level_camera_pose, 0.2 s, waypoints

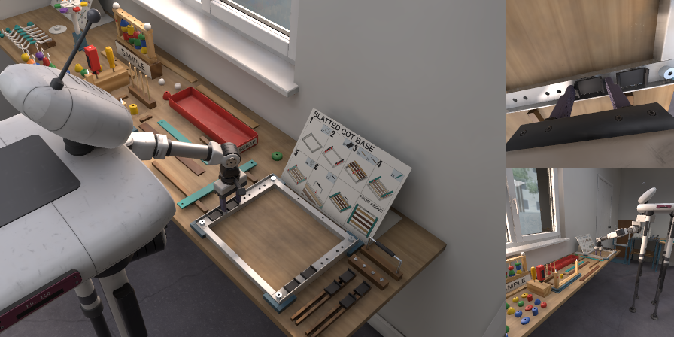R -71 1274 1195, 1 100 0, -75 1 -66, 56. Base. Camera 1310, 0 68 73, 100 0 0
R482819549501600500425501434056 B500500500

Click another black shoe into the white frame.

R483815548501600500424501435056
